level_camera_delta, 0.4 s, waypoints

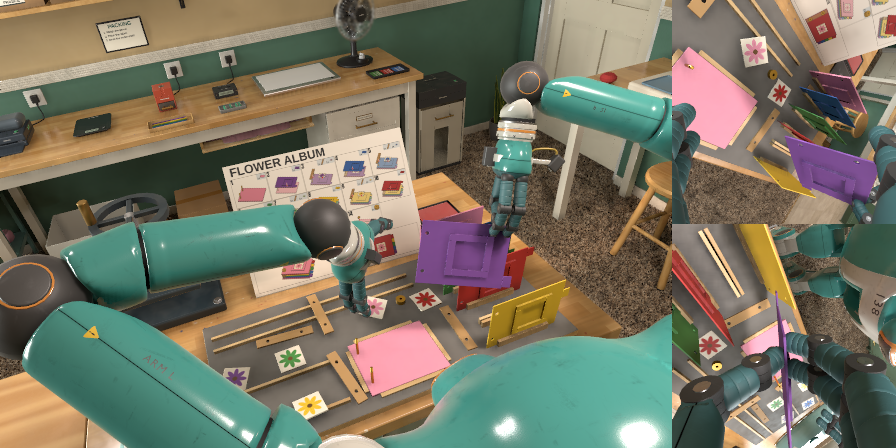R 230 511 656, -18 90 -40, 2 -40 -92, 0, tips 0 -6 144, 12 7 146, -12 7 146. L 9 523 595, 26 78 57, 38 -62 68, 126, tips 0 75 145, 12 -74 147, -12 -74 147. Base. Camera 1638, -6 59 81, 100 10 0

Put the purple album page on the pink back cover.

R455503489470520500500t500521488i500483492m500483492 L513512500504495494500 B500500500
